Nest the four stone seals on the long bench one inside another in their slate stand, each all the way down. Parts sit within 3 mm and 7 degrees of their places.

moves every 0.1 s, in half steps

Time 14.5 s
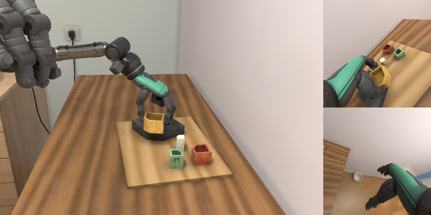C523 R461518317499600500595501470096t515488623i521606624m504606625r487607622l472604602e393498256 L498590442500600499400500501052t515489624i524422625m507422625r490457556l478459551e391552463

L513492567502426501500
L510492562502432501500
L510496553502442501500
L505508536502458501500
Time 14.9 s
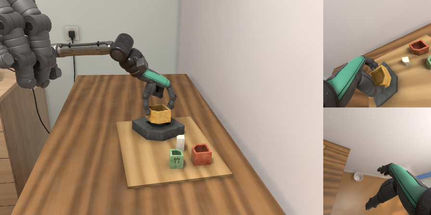C523 R461518317499600500595501470096t515488623i521606624m504606625r487607622l472604602e393498256 L500589455501600499412500453052t515489624i524422625m507422625r490457556l478459551e394547463

L504516523502474501500
L501512509t503466493i499517497
hold
L498498499
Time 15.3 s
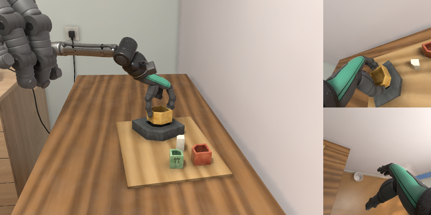C523 R461518317499600500595501470096t515488623i521606624m504606625r487607622l472604602e393498256 L500591458501600500418500443052t515489624i524422626m507422625r490457556l478459551e396545463

hold
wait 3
L497500503502496501500
L495502507503494499500
L495502507503496499500
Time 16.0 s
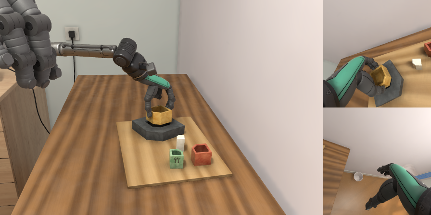C523 R461518317499600500595501470096t515488623i521606624m504606625r487607622l472604602e393497256 L500592459501600501419501441052t515489624i524422626m507422625r490457556l478459551e396545463

L496502505
hold
hold
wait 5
L500500500500498500500t504467493
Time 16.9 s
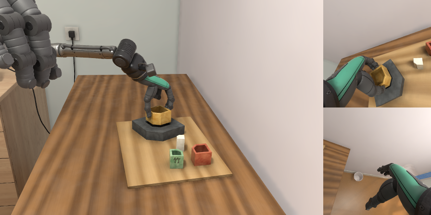C523 R461518317499600500595501470096t515488623i521606624m504606625r487607622l472604602e393498256 L500592459501600501419501441052t515489624i524422626m507422625r490457556l478459551e395546463

L499502502
L497506501
L498510499
L498512499
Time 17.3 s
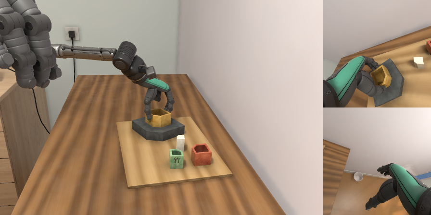C523 R461518317499600500595501470096t515488623i521606624m504606625r487607622l472604602e393498256 L499594459501600502420501440052t517489624i524422625m507422625r490457556l478459551e395546463

L500512500
hold
Lt502466493m499516496
hold
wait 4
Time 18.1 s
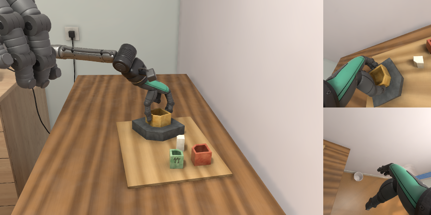C523 R461518317499600500595501470096t515488623i521606624m504606625r487607622l472604602e393498256 L499596459501600501420501440052t517489625i524422625m506422625r490457556l478459551e395546463

L500502500e502494501
L498508499t501466493e497496501
L498510499e500502500
L500510500e496504500
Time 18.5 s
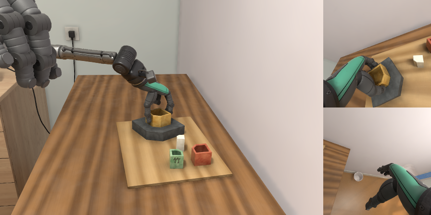C523 R461518317499600500595501470096t515488623i521606624m504606625r487607622l472604602e393497256 L499597459501600501420502440052t516489624i524422625m506422625r490457556l478459551e395545463

L500512500e500500500
L500512500e497498501
L500518500500500500500e500500500
L500520500e500500500
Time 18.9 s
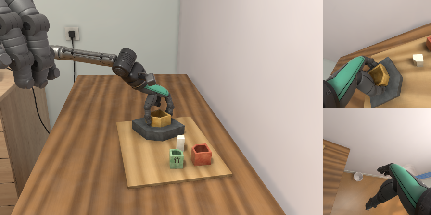C523 R461518317499600500595501470096t515488623i521606624m504606625r487607622l472604602e393498256 L500599459501600502420502440052t515489624i524422625m506422625r490457556l478459551e396545463

L498520499e500500500
L497522501
L497526501
L497532501
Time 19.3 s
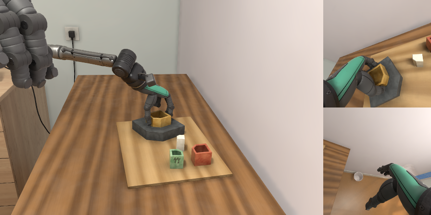C523 R460518317499600500595501470096t515488623i521606624m504606625r487607622l472604602e393498256 L500599459502600501420502441052t515489624i524422625m506422625r490457556l478459551e396545463

L497534501
L501502503500500500500
hold
hold
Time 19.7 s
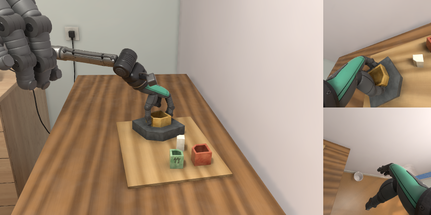C523 R461518317499600500595501470096t515488623i521606624m504606625r487607622l472604602e393498256 L500599459501600501420501440052t515490624i524423625m506423625r490457556l478459551e396545463

L498502499t503465492
hold
hold
L498502499t501477497i499511499m500510498
Lt500494500i500503500m500503500
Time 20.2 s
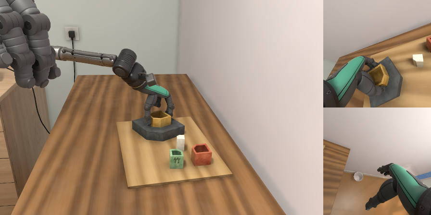C523 R461518317499600500595501470096t515488623i521606624m504606625r487607622l472604602e393498256 L500599459502600501420502441052t515489624i524422626m506422625r490457556l478459551e395546463

Lt500501500i500499500m500499500
R500500500 Lt500501500i500499500
Lt500502500i500499500m500499500
Lt500503500i500498500m500498500
Lt500506500i500493500m500493500r500501502l500501501
Lt500506500i499492500m500492500r500503503l501503503
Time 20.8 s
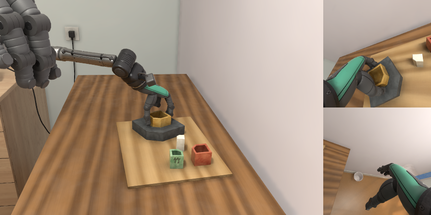C523 R461518317499600500595501470096t515488623i521606624m504606625r487607622l472604602e393498256 L500599459502600501420502441060t515492624i524417626m506417626r490458556l478459551e395546463

L499492502502500501500i499495500m500495500r500502506l501502505
L499470502r500501504
L501442496t500499500
L507420488500504500500t500497500r500500502l500500502
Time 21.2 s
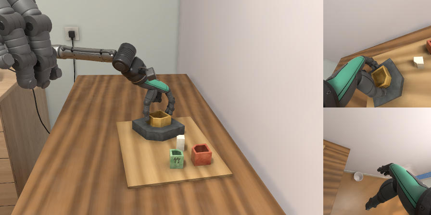C523 R461518317499600500595501470096t515488623i521606624m504606625r487607622l472604602e393498256 L500593459501600502420502440069t515497624i523412626m506412626r490460562l479461556e395546463

L519420469499510502500t500496500i500502500m500503500r500500505l500500504
L538446440501518503500t500495500r500500504
L553482418501524503500i500503500
L561514410499526504500t500496500i500500499m500502499l501500500e569390456
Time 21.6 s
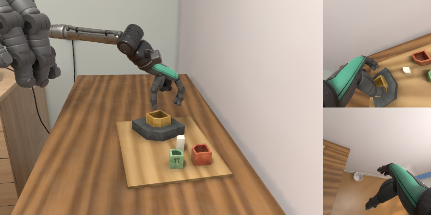C523 R461518317499600500595501470096t515488623i521606624m504606625r487607622l472604602e393498257 L507581447501600502413501451062t515492624i523414626m506415626r490460566l478461560e404528460

L561536408499526504500t500499500m500501500e577420440
L559546407497528501500i500501500
L558544411497526501500
L553542420497524501500
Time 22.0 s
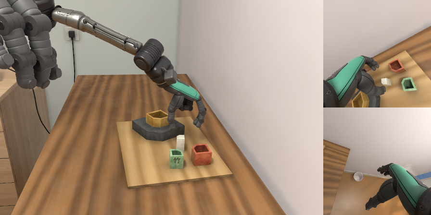C523 R461518317499600500595501470096t515488623i521606624m504606625r487607622l472604602e393498257 L520589428498600502405499469060t515490624i523415625m506416626r490460566l479461559e420515446

L543536433497520501500
L531526452498514499500
L520516469498508499500
L510506485
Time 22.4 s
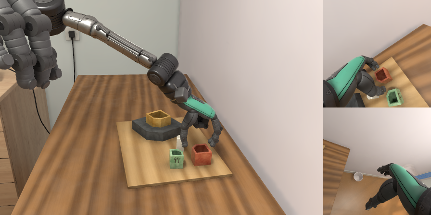C523 R461518317499600500595501470096t515488623i521606624m504606625r487607622l472604602e393498256 L528595417498600501402498480059t515490624i523416626m506416626r490460566l479461559e429516437

L503502497501502498500
hold
hold
hold
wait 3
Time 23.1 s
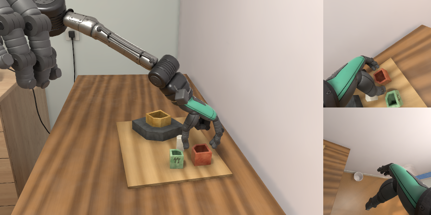C523 R461518317499600500595501470096t515488623i521606624m504606625r487607622l472604602e393498256 L528595416498600501402499480059t515490624i523416626m506416626r490460566l479461559e429516436

hold
L499498502
L499498504
hold
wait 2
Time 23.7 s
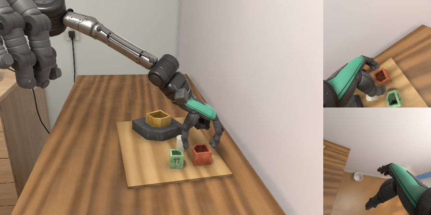C523 R461518317499600500595501470096t515488623i521606624m504606625r487607622l472604602e393498256 L528595417498600501402499480059t515490624i523416626m506416626r490460566l479461559e429516437

L501502503
L503502503499498497500
L505502504
L503502503
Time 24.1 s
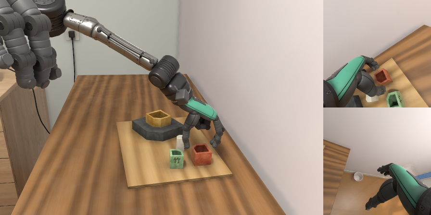C523 R461518317499600500595501470096t515488623i521606624m504606625r487607622l472604602e393498256 L529596418500600501402500480059t515490624i523416626m506416626r490460566l479461559e429517437

L501510503
L500516500t500498500i500502500m500503500
L500516500t500492500i500508500m500509500
L500512500t500488500i500511500m500512500
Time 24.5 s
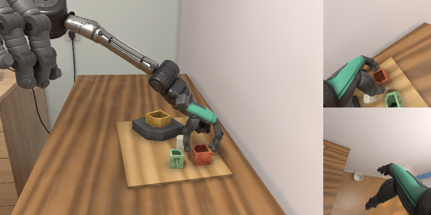C523 R461518317499600500595501470096t515488623i521606624m504606625r487607622l472604602e393498256 L529599418499600501402500480049t515486625i523421626m506422626r490460566l479461559e430518436

Lt500489500i500512500m500512500
Lt500495500i500506500m500500499
L500500500500498500500t500488498i500505499m500506498r500500499l500500499
Lt502474493i499511497m499512495r500500497l500500498
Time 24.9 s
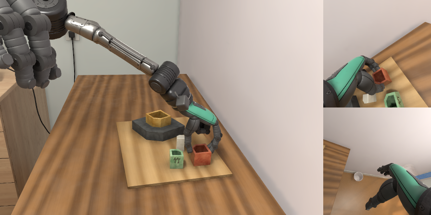C523 R461518317499600500595501470096t515488623i521606624m504606625r487607622l472604602e393498256 L529599418500600501402500479041t515482625i524426626m506425625r490460565l479461559e430518436

Lt504463488i498518495m499519494l500500497
Lt504465488r500500497
L497496501t503463488i498520495m500520494r500500497l501499497
L497474501r500500497
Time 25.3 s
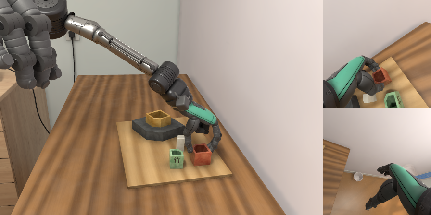C523 R461518317499600500595501470096t515488623i521606624m504606625r487607622l472604602e393498256 L529599418499600501402500479040t515481624i524426625m506426626r490460561l479460555e430518436

L496448505500494500500r500500497l501499498
L486428518500474500500t503464488i498519495r500500497l500500498
L474424533500452500500
L466442545500436500500t503466489i498518496m499518494r499499498l500500498
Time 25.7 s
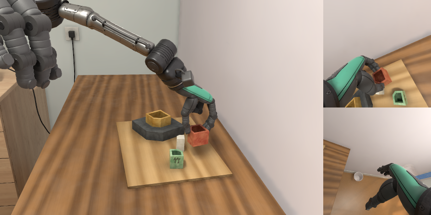C523 R461518317499600500595501470096t515488623i521606624m504606625r487607622l472604602e393498256 L526584423500600500410500456040t515481625i524426625m507426626r491460558l479460553e426512439

L462468554500426500500i498517496
L461486558502422501500t503467490m499517494l500499499
L459492557502420501500r500499499
L459492557502420501500t503468490l500499499
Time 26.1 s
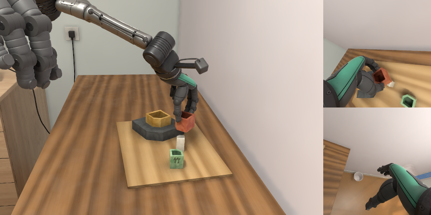C523 R461518317499600500595501470096t515488623i521606624m504606625r487607622l472604602e393498256 L517582434500600499449500414040t515481625i523426626m506426626r490459557l478459552e425509438

L459490557499420502500
L459492557499420502500r500498499
L459492557501420503500
L459492555501422503500
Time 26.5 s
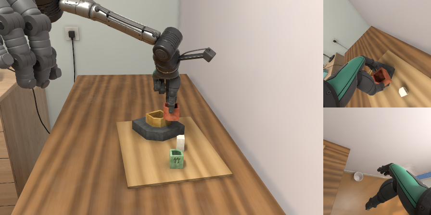C523 R461518317499600500595501470096t515488623i521606624m504606625r487607622l472604602e393498256 L508580446500600499505499400040t516481624i523426626m506426626r490457556l478459551e427509435

L460492553502422501500
L462494549502428501500
L466496543501440503500
L478508530499458502500
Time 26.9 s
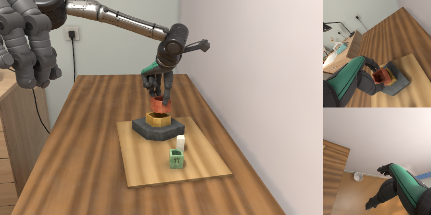C523 R461518317499600500595501470096t515488623i521606624m504606625r487607622l472604602e393498256 L501579456500600499551499414040t516481624i523426626m506426626r490457556l478459551e430512433

L486516518500472500500
L493514508
L497504503502496501500
hold
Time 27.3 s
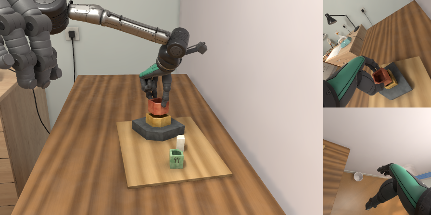C523 R461518317499600500595501470096t515488623i521606624m504606625r487607622l472604602e393498256 L499582458500600499558500419040t516481624i523426626m506426626r490457556l478459551e431514433

hold
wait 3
L501502498499502502500
L503506499499504504500
L503510499499504504500
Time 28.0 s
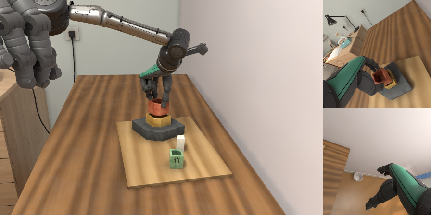C523 R461518317499600500595501470096t515488623i521606624m504606625r487607622l472604602e393498256 L500583458499600499557500418040t516481624i523426626m506426626r490457556l478459551e432515432

L501512498
L500512500
L500512500
Lt502467490i499517496
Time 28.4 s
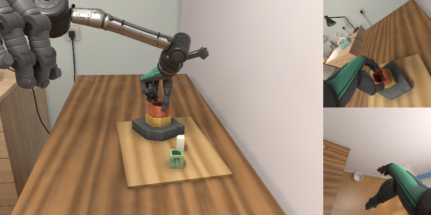C523 R461518317499600500595501470096t515488623i521606624m504606625r487607622l472604602e393498256 L500585458498600499556500417040t516481624i523426626m506427625r490457556l478459551e433516431

L500506500
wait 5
L500506500
L498510499
L498516499499500497500
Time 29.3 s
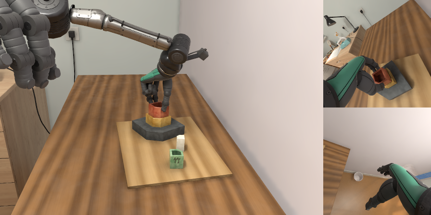C523 R461518317499600500595501470096t515488623i521606624m504606625r487607622l472604602e393498256 L500586458498600499557500418040t516481624i524426626m506427625r490457556l478459551e433517431

L499518502
L499518502
L500520500
L500522500
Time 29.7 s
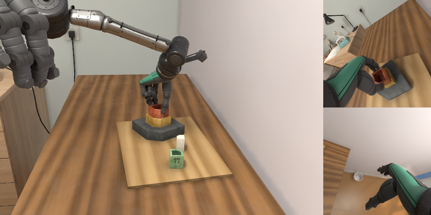C523 R461518317499600500595501470096t515488623i521606624m504606625r487607622l472604602e393498256 L500588458499600499557499418040t515481624i524426626m506427625r490457556l478459551e432517432

L500522500
L500522500
L500522500
L500522500
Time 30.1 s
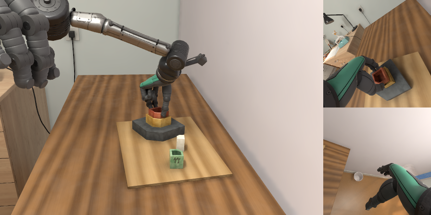C523 R461518317499600500595501470096t515488623i521606624m504606625r487607622l472604602e393498256 L500590458499600499557499418040t516481624i524426626m506427625r490457556l478459551e433518432

L500522500
L499522502
L499524502
L499528502
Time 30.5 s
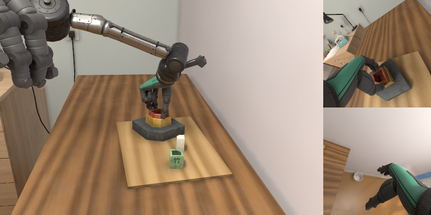C523 R460518317499600500595501470096t515488623i521606624m504606625r487607622l472604602e393498256 L500591458500600499557499418040t516481624i524427625m506427625r490457556l478459551e433519432

L500534500t503466489i498518496m499518494
L501504503t503464489
hold
hold
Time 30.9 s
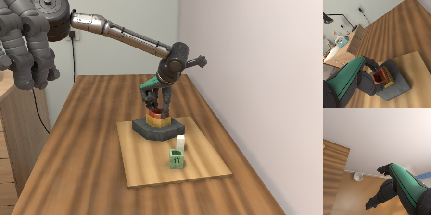C523 R461518317499600500595501470096t515488623i521606624m504606625r487607622l472604602e393498256 L500591458499600499557500418040t515482624i524427625m506427625r490457556l478459551e433519432

L500504500500500500500
hold
hold
L500504500t501481496i499509498m500510497
Lt501500500i500501500m500501500
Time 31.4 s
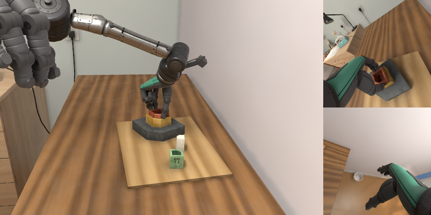C523 R461518317499600500595501470096t515488623i521606624m504606625r487607622l472604602e393498257 L500591458499600499557499418040t515482624i524427626m506427625r490457556l478459551e433519432

Lt500501500i500499500m500499500
Lt500501500i500498500m500499500
Lt500501500i500498500m500498500
Lt500502500i500498500m500497500
L497502501t500506500i500494500m500492500r500501504l500500502
L497500501t500504500i500495500m500491500l500501503
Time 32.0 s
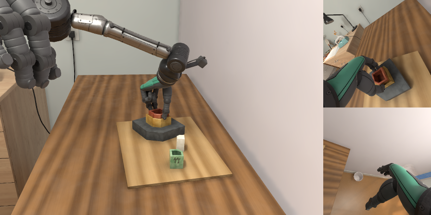C523 R461518317499600500595501470096t515488623i521606624m504606625r487607622l472604602e393498256 L500591458499600499557500418049t515486624i524422626m506422625r490457557l478459551e433519432

L499488502t500502500r500502507l501502506
L500476500m500500501l500501504
L500468500m500502500r500500503l500500503
L498468499t500499500r500500502l500500502
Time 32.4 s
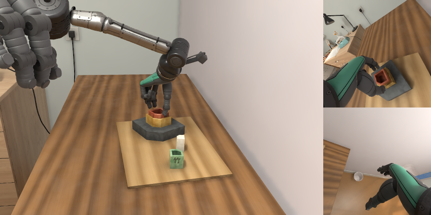C523 R461518317499600500595501470096t515488623i521606624m504606625r487607622l472604602e393498257 L500587458499600499557499418055t515489624i524419626m506417626r490459564l478460557e432517432

L500480500r500500502
Ll500500501
Lr500501501l501500501
hold
hold
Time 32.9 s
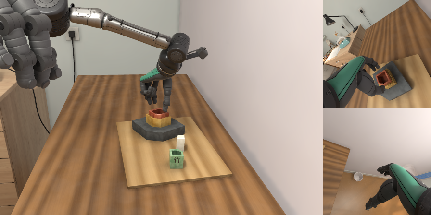C523 R461518317499600500595501470096t515488623i521606624m504606625r487607622l472604602e393498256 L500585458499600499557499418054t515488624i524419626m506418625r490460566l479461559e432516432

hold
Lt500501500i500499500m500501500
Lt500506501i498493501m499511497
Lt500514501i495484501m499529480
Lt500520499i494481499m500534462
Lt500517498i494485497m501522458
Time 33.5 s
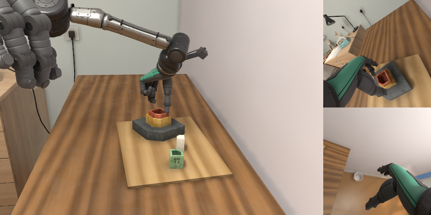C523 R461518317499600500595501470096t515488623i521606624m504606625r487607622l472604602e393498256 L500585458499600499557500418060t515499626i520405627m505442611r490460566l479461559e432516432

Lm501508473
Lt500504499
Lm500501496
hold
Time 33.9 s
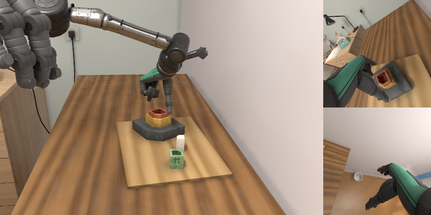C523 R461518317499600500595501470096t515488623i521606624m504606625r487607622l472604602e393498256 L500585458499600499557500418070t515512623i516396624m506457575r490460566l479461559e432516432

hold
L502480490500504500500t500495501i499505501
L505464476500508500500t500489501i499511501
L512476447500518500500t500488501i500511500
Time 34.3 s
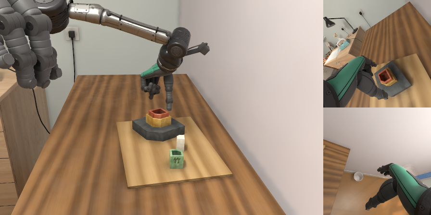C523 R461518317499600500595501470096t515488623i521606624m504606625r487607622l472604602e393498256 L501581454499600499553499415057t515504624i515406626m506457574r490460566l479461559e431514432

L518502419502528501500t500487500i500507499
L525522402502532501500t500488500i500508499
L526532399500534500500t500488500i500512500
L524534398500534500500t500496500i500505500
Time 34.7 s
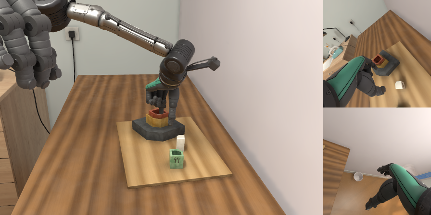C523 R461518317499600500595501470096t515488623i521606624m504606625r487607622l472604602e393498256 L505585436499600500534501406039t515490624i515416625m506457574r490460566l479461559e434512426

L524532400500534500500t501484499i501515499m500500498r500499498l500500499
L522528410498532499500t500498500i500503500m500499500r500499500l500500501
L518526421498528499500t500499500i500502500r500500501
L514520441498520499500i499496500m500500501
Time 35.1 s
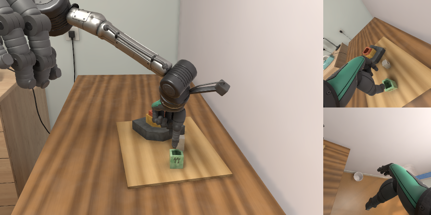C523 R461518317499600500595501470096t515488623i521606624m504606625r487607622l472604602e393498257 L510591417498600500511501401029t515484624i515424625m506456574r490459566l479461560e438513417

Re500500500 L510512459498514499500e509516488
L506506479i500499500e504512501
Le501506503
hold
